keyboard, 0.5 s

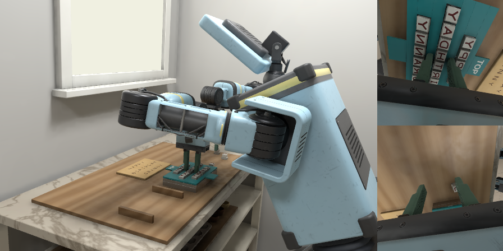R 101 379 1362, 0 100 1, 91 0 -42, 57. L 32 415 1182, 0 100 0, -91 0 42, 29. Base. Camera 471, 1 21 98, 100 -5 0

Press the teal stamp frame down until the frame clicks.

L> a1 f14
